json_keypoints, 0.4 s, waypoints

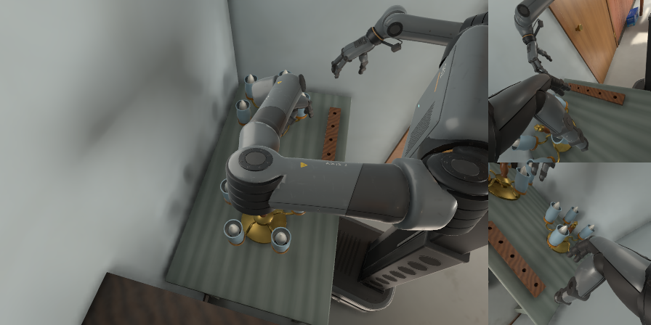R 340 -408 250, 0 -1 -100, 88 48 0, 76, tips 16 0 124, 28 93 125, 6 93 124, -13 40 66. L 424 -71 291, 0 0 -100, 41 91 0, 96, tips 17 13 122, 29 -106 123, 6 -106 125, -13 -40 66. Base. Camera 253 499 1018, 30 -42 -86, -89 -46 -8
{"right": {"points": [339.7, -407.2, 370.0, 297.9, -431.3, 250.0, 382.4, -384.9, 250.0], "thumb": [16.2, -0.1, 123.7], "index": [27.8, 92.8, 124.8], "middle": [5.6, 92.8, 124.5], "ring": [-13.1, 40.1, 66.4]}, "left": {"points": [423.8, -70.2, 410.7, 448.1, -17.8, 290.6, 400.1, -123.4, 290.8], "thumb": [16.5, 13.2, 121.7], "index": [29.0, -105.8, 123.4], "middle": [5.6, -106.4, 124.9], "ring": [-13.1, -40.1, 66.4]}, "base": [0.0, 0.0, 0.000]}

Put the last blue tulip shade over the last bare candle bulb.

{"right": {"points": [340.6, -407.7, 370.1, 298.7, -431.7, 250.2, 383.2, -385.3, 250.1], "thumb": [16.3, 0.0, 123.7], "index": [27.5, 93.0, 124.8], "middle": [5.6, 92.2, 124.4], "ring": [-13.3, 40.1, 66.5]}, "left": {"points": [421.2, -69.1, 412.5, 444.8, -16.5, 292.4, 396.9, -122.2, 292.8], "thumb": [16.6, 13.5, 121.7], "index": [29.5, -106.1, 123.9], "middle": [5.6, -106.6, 124.9], "ring": [-13.1, -40.1, 66.5]}, "base": [0.0, 0.0, -0.001]}
